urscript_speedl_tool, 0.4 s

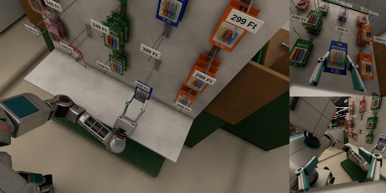R -124 642 -94, -54 18 82, 82 -11 56, 144. L 80 837 431, 39 -63 67, 87 0 -50, 59. Camera 1057, 11 88 47, 99 -12 0

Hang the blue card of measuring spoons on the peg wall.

speedl(in_tool([0.000, 0.000, 0.000, 0.00, 0.00, 0.00]), a=5) # right
rq_move(0) # right
speedl(in_tool([-0.002, -0.001, 0.002, 0.00, 0.00, 0.00]), a=5) # left
rq_move(153) # left
